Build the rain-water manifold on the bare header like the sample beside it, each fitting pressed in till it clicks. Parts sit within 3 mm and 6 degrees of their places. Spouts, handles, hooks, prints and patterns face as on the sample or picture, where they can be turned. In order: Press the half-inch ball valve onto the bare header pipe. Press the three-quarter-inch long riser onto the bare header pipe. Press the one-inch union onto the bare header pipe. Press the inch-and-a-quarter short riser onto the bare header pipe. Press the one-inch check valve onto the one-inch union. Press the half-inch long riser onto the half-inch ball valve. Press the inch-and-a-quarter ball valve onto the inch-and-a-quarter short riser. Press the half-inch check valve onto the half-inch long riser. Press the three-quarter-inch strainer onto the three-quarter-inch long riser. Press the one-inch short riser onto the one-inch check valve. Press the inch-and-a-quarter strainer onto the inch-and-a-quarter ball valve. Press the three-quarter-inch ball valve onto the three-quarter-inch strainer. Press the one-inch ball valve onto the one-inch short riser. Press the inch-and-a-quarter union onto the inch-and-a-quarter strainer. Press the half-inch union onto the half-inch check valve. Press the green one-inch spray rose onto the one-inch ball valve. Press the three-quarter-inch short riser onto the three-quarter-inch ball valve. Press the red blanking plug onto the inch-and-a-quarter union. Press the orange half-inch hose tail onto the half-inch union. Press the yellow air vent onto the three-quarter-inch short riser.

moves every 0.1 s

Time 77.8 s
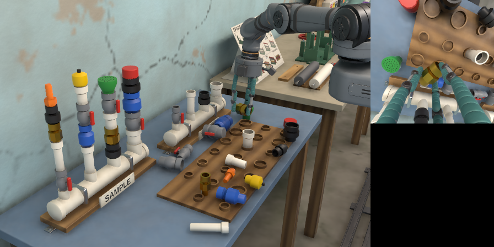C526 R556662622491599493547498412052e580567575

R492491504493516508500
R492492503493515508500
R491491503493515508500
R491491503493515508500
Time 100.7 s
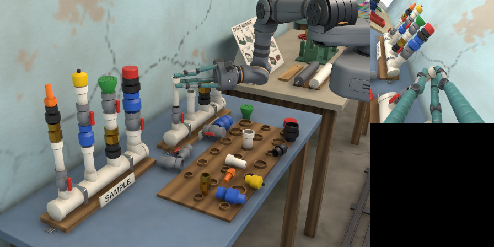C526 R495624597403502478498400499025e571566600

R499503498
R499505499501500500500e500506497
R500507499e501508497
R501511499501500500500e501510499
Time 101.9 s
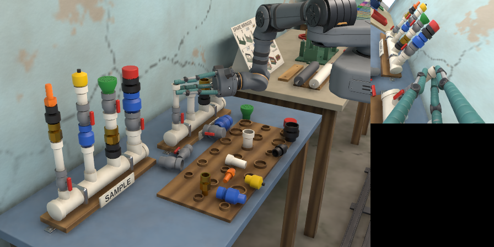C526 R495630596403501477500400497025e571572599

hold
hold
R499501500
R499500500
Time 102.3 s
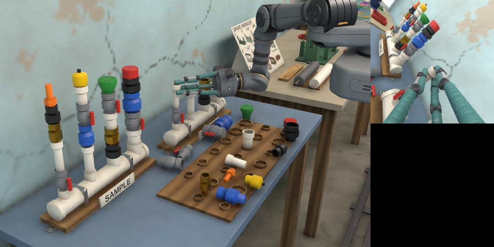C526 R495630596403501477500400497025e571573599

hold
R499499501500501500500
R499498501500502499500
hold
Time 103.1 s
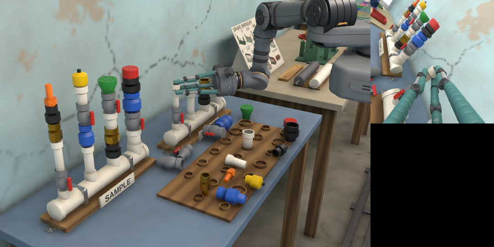C526 R495630596403503478498400498025e571570599

hold
hold
hold
hold
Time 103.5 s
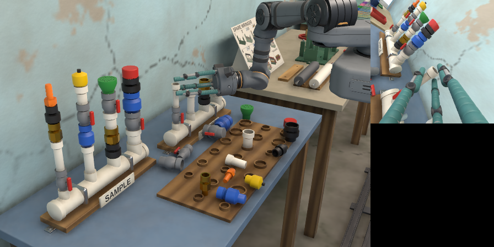C526 R495629596403502478498400497040e571570599

R504501501
R510500503499501500500
R518500505498502500500
R523500507497503499500
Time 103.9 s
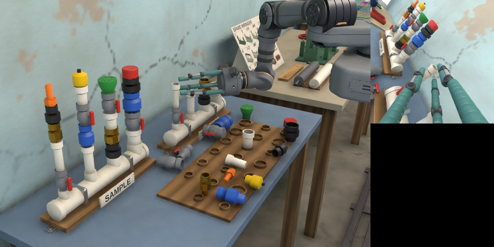C526 R500629598402502480498400499040e574570601

R522500506495506497500
R517501504492509495500
R512503501490511493500
R509504501490512492500
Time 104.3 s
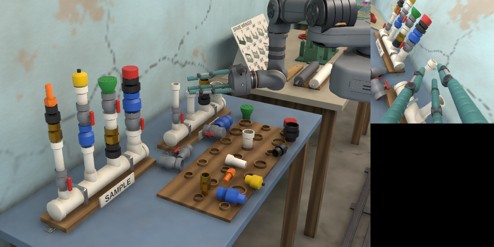C526 R507630599401508494491401512040e580566602

R509505502490512491500
R511507502491512490517
R513508502492512489500
R515509501493512489500
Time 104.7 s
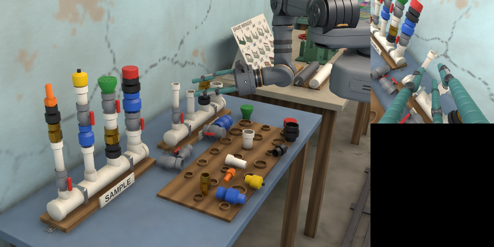C526 R512633600403523511481406528047e582559600

R517511501494511487500
R518513501495510486500
R520515501496510485500
R521517501497509484500e499479484
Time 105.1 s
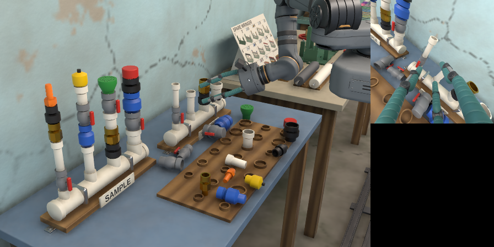C526 R521639600413544523467414540057e582550597

R522518501499507483500
R523519500500506483500
R523520501500505482500
R522521501501504481500
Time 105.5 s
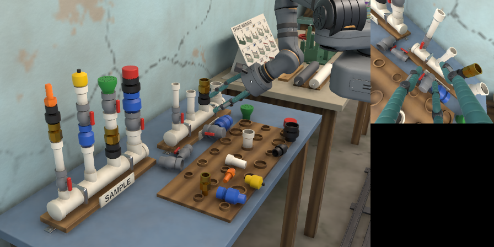C526 R531648600430565529450426544057e580543591

R522521501503502481500
R521521500503501481500
R517521501503500483500
R512520502503500486500
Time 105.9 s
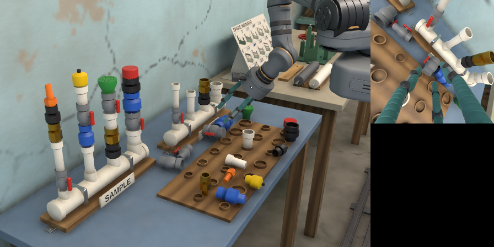C526 R539657600449580533433439543057e574540586

R506516502502500490500
R502511502501500494500
R500506502
R500502501
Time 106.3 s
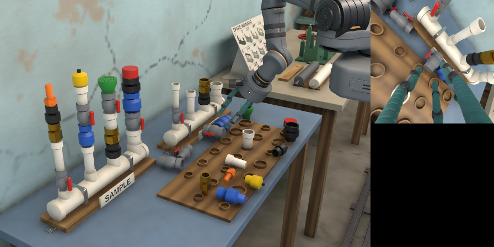C526 R540661601455583534428444542057e569542585

hold
hold
R497505501
R494510504
R490517507
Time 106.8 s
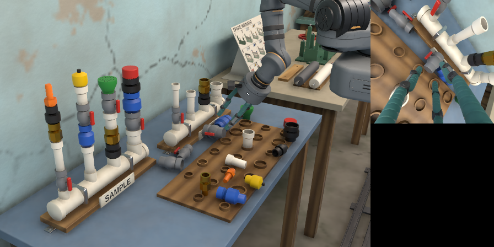C526 R539663601455583533428444542057e568544585

R488522509
R488522508
R490518506
R494511504
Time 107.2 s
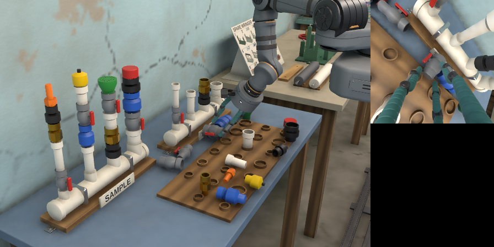C526 R534672605455583533428444542057e564552586

R497505502
hold
R500501500500500500487
R500501500
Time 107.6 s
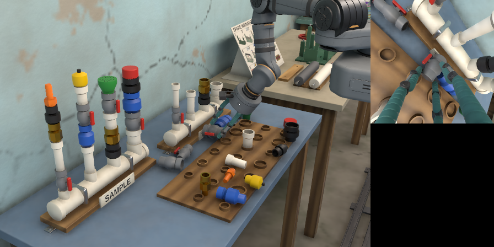C526 R533674606455583533428444542056e564554586

R499501500
hold
R500501500
hold
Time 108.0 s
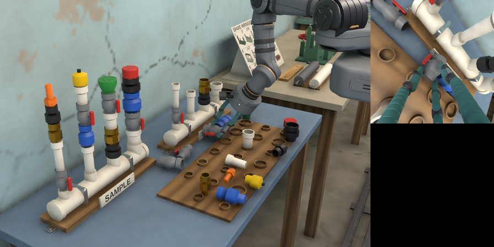C526 R533674606455583534429444542049e564554586

R500500500
R500497500
R500491500
R499480500
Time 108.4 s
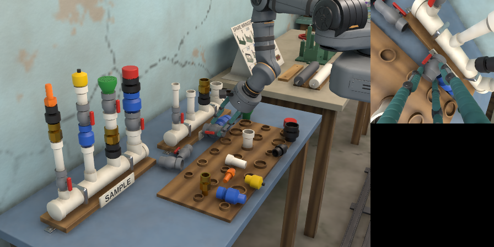C526 R533671606455583533428444542049e564552586

R500472500
R500472500
R500477501
R500488501
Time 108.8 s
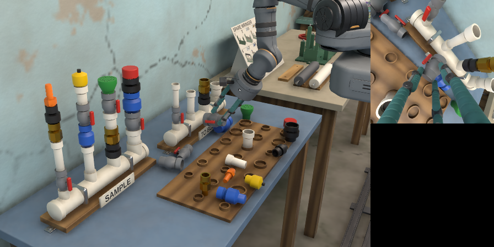C526 R533660606455583533428444542049e564541584

hold
hold
R504496504499501501500
R510492510498502501500
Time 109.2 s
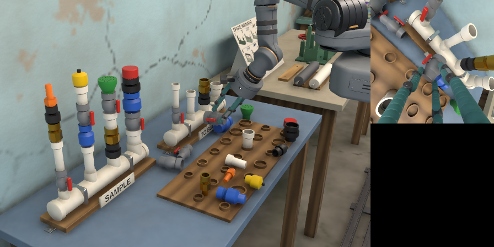C526 R534659607455583533429444543049e565540585

R519488518497503503500
R526486527496504504500
R532487532496505505500
R535490536497506505500
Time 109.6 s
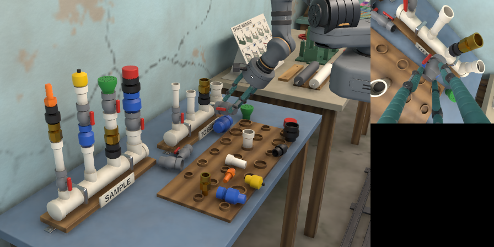C526 R547654618452582532436443551049e579535595

R536495536498507505500
R537498537499507505500
R536501537500505504500
R537503537501504503500
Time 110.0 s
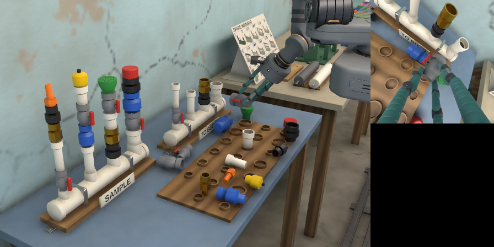C526 R563654634450579535444439556049e598536608

R536506536503504503500
R536507537504503502500
R536508536504501501500
R536509536504499501500
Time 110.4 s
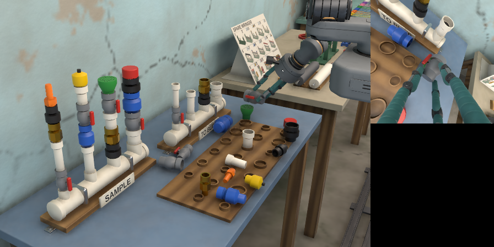C526 R579657649449576540447435555049e614541616

R537510536505498500500
R536511535506496499500
R534512533506494498500
R531513531506492498500
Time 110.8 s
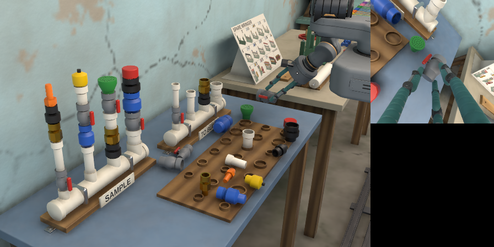C526 R595662663447574542442432545049e629549624

R525516526505493498500
R518518518504495498500
R509515508503497498500
R503511502
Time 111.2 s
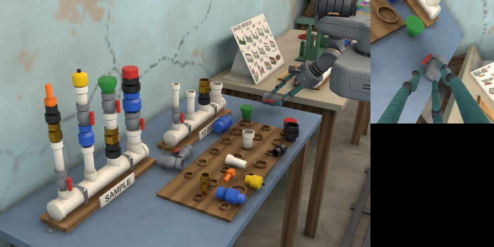C526 R602669669445573541437432537049e637557628

R500505500e497506494
Re497503495
hold
hold
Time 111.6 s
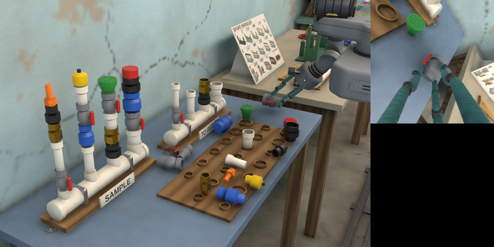C526 R602670669446573542437432537049e636559627

R500502500499500500500
R500504500499500500506
R500505500
R500506500
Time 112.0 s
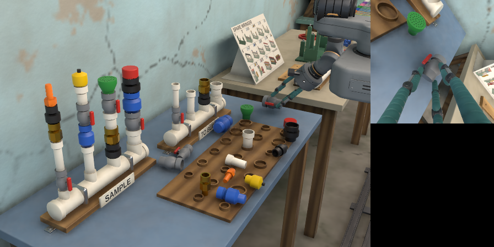C526 R602672669446574541437432538049e636560627

R500508500500500501500
R500508500
R501506500500500500500
R501504500
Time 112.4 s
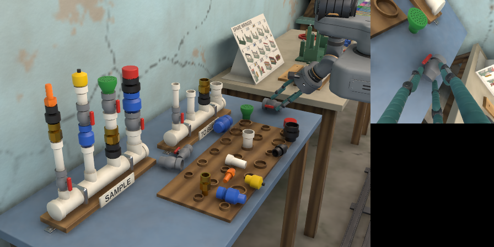C526 R602675669445573540437432538049e637563628

hold
hold
R499500500500500500512
hold
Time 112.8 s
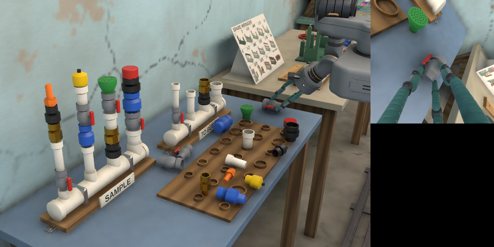C526 R602676669445573541437432538051e636564628

hold
hold
R501499499
R503497498
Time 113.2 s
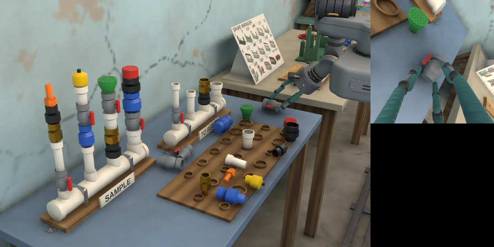C526 R602675669445573541437432538061e636564628

R505494497
R510487494499500500500
R514480490499501499500
R517475488498502497500
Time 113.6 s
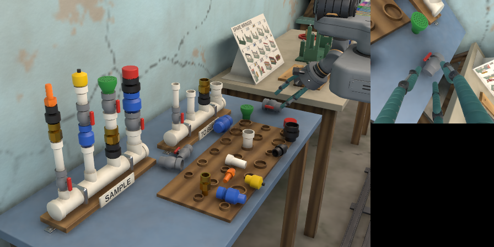C526 R607669666447574541437433539061e640557626

R517473488496503494500
R515474491494504491500
R511475493492504488507e479457491
R506477495492503485500
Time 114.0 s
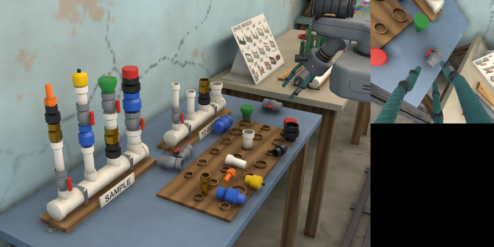C526 R613657662461585536431447549063e636540623

R501480497493501484500
R496484500494500483500
R492488504494499483500
R484492508495497483500
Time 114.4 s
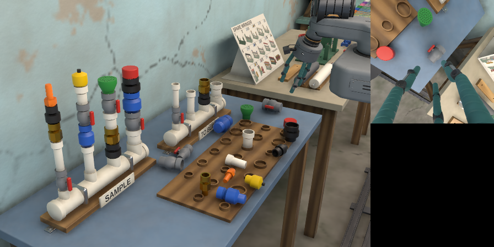C526 R610651662482595527420470553068e621526622

R479497510496497483500
R481501509497498488500
R486502508499499493500
R490503507499499496500
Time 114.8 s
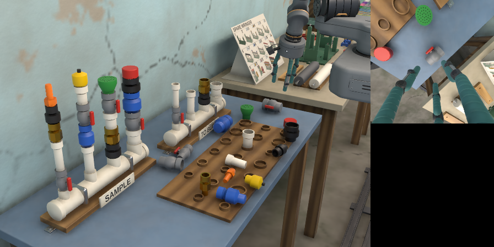C526 R603652666497597522415485551068e607524628

R488503507499499496500
R489504507499499496500
R488504507500499496500
R485506507499500496500
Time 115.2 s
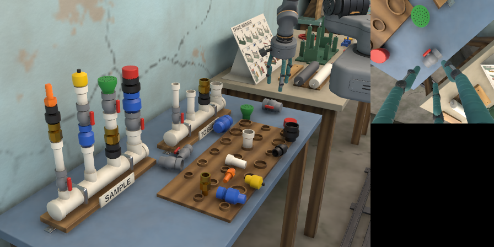C526 R598653669503598521414492551068e602526632

R479510509498500496500
R475513512498500496500
R473516513499501497500
R473520514500502498500
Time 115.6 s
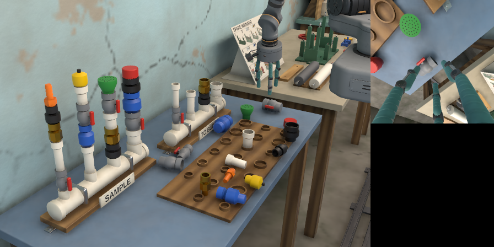C526 R588660675509598518415498552068e594535633

R479520512500502499500
R488515508
R496509505501500500500
hold
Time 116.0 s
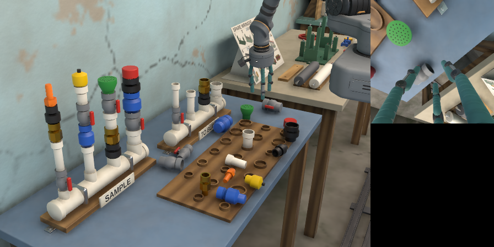C526 R584666678510598518416499554068e590545634

hold
hold
R500500500
R500502501
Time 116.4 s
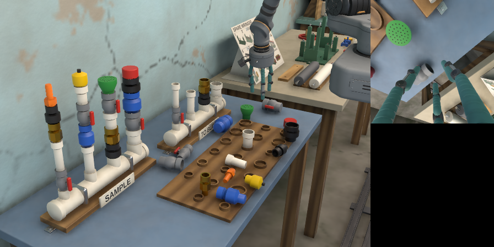C526 R584666678510598518415499553068e590545634

R500507502
R501514503
R502522505
R503525505
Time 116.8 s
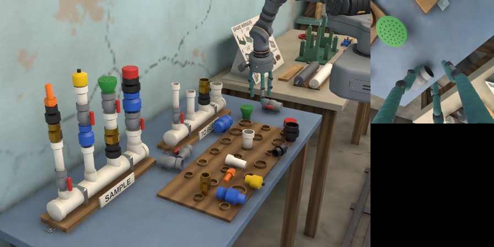C526 R584673679510598518416499554068e590551635

R503524505
R501517504
R501510502
R500504501
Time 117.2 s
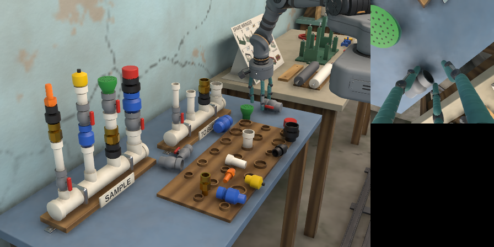C526 R585680680510598518416499553068e591559635

hold
R500500501500500500486
R500501500
R500501500
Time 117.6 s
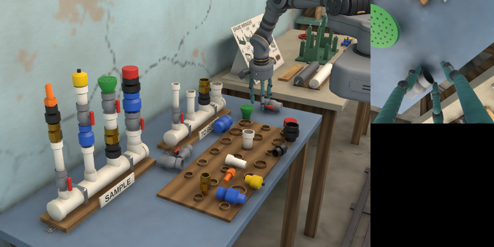C526 R585680681510598518416499554060e591560635

hold
hold
hold
R500498500
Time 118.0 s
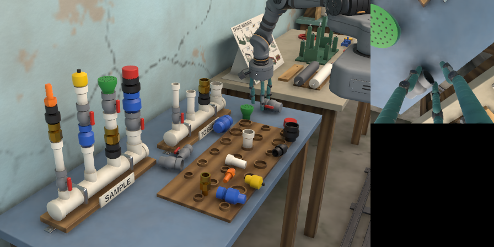C526 R585680681510598518416499554059e591560635

R500494500500500500505
R500486500
R500476500
R500471500
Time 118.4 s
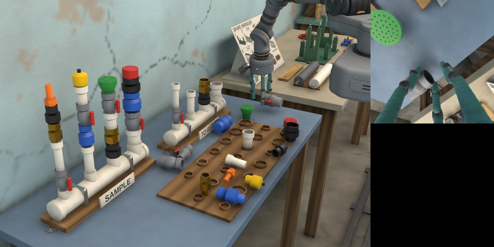C526 R585672681510598519415498553059e591554635

R501474499
R501483499
R500492500
R500498500
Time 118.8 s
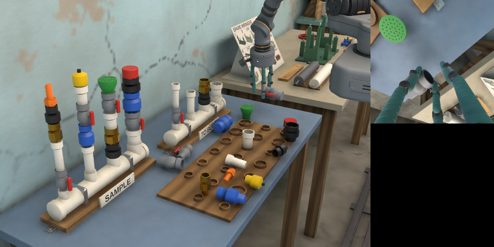C526 R585666681510598518416499554059e591546635

hold
hold
hold
R497497499502499502500
R493493498503498505500
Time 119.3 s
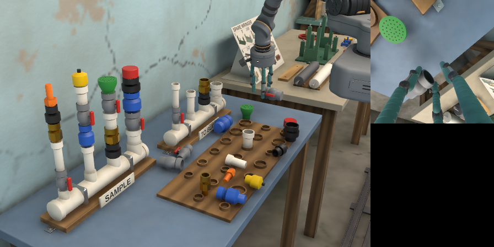C526 R584666681507598520415496553059e591546635

R488486496504496509500
R484480494505495512500
R480477491505495515500
R477477490505496517500
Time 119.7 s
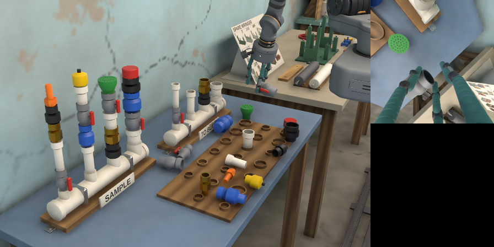C526 R576657679487595529414475545059e594535633

R477477489505496518500
R477478487505496518500
R475477487504497518500
R474478488503497518500
